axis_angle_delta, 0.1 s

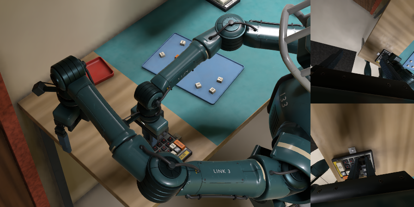R 462 133 53, 0 0 -100, 96 -28 0, 18. L 536 339 307, 0 0 -100, 0 -100 0, 110. Base. Camera 0 896 1340, 31 -54 -78, -88 -48 -2

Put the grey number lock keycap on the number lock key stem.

right position: 0.0 0.0 -0.4; rotation: -0.43 0.20 -0.88 0.1; gripper: 1.2
left position: 0.0 0.0 0.0
base: 0.0 0.0 0.0
